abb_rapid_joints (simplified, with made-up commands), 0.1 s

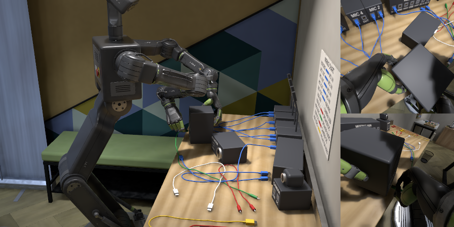R joints 71 -5 -114 95 -109 115 42, 334 -35 36, 40 -12 -91, -26 -96 1, 0, tips 18 44 103, 19 52 106, 7 45 63, -10 43 56, -22 42 51. L joints 85 15 -109 77 -68 50 -154, 444 -43 93, -62 -13 -78, -68 58 45, 71, tips 15 -4 125, 24 -90 126, 7 -89 125, -10 -40 66, -21 -39 60. Torso joints 464. Base. Camera -277 -1715 794, 29 89 -35, 95 -31 0
T_ROB_R: MoveAbsJ [70.6,-5.1,-114.3,94.7,-109.1,114.8,41.7], v10, fine, tool0;
T_ROB_R: g_MoveTo 0.0;
T_ROB_R: Set_thumb [17.6,43.7,103.0];
T_ROB_R: Set_index [19.4,52.4,105.5];
T_ROB_R: Set_middle [6.7,45.1,63.2];
T_ROB_R: Set_ring [-10.0,42.6,56.0];
T_ROB_R: Set_little [-21.9,41.7,51.1];
T_ROB_L: MoveAbsJ [85.2,15.5,-108.9,76.6,-68.3,49.6,-153.6], v10, fine, tool0;
T_ROB_L: g_MoveTo 71.0;
T_ROB_L: Set_thumb [14.6,-3.6,124.7];
T_ROB_L: Set_index [23.7,-90.1,125.6];
T_ROB_L: Set_middle [6.7,-89.3,125.1];
T_ROB_L: Set_ring [-9.8,-40.3,66.4];
T_ROB_L: Set_little [-20.8,-39.2,59.7];
Set_torso [464.4];
Set_base [0.0,0.0,0.0];

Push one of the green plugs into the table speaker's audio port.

T_ROB_R: MoveAbsJ [70.9,-4.8,-114.2,93.7,-109.2,114.3,40.8], v50, fine, tool0;
T_ROB_R: g_MoveTo 0.3;
T_ROB_R: Set_thumb [22.5,66.8,82.2];
T_ROB_R: Set_index [26.4,25.4,83.5];
T_ROB_R: Set_middle [6.7,44.4,63.1];
T_ROB_R: Set_ring [-10.5,42.1,56.3];
T_ROB_R: Set_little [-21.6,41.7,51.3];
T_ROB_L: MoveAbsJ [85.1,15.5,-109.0,76.7,-68.4,49.5,-153.5], v20, fine, tool0;
T_ROB_L: g_MoveTo 51.9;
T_ROB_L: Set_thumb [15.6,-9.7,124.7];
T_ROB_L: Set_index [23.8,-87.3,125.6];
T_ROB_L: Set_middle [6.7,-85.3,125.1];
T_ROB_L: Set_ring [-9.8,-40.3,64.4];
T_ROB_L: Set_little [-20.9,-39.2,57.7];
